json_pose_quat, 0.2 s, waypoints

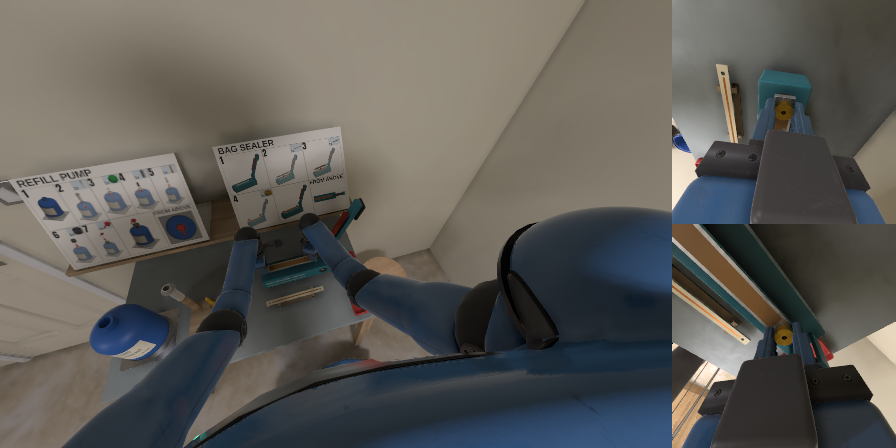R 577 -110 109, 0 0 -100, 83 -56 0, 26. L 592 99 111, 0 0 -100, 99 -11 0, 26. Base. Camera 99 -26 968, 56 -21 -80, -35 -94 0
{"right": {"position": [0.577, -0.110, 0.109], "rotation": [0.000, -0.882, -0.471, 0.001], "gripper": 0.026}, "left": {"position": [0.592, 0.099, 0.111], "rotation": [0.001, 0.746, 0.666, 0.000], "gripper": 0.026}, "base": [0.000, 0.000, 0.000]}

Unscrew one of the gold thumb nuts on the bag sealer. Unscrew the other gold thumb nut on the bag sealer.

{"right": {"rotation": [0.001, -0.873, -0.487, 0.002], "gripper": 0.041}, "left": {"position": [0.593, 0.100, 0.111], "rotation": [0.001, 0.734, 0.679, 0.002], "gripper": 0.041}}
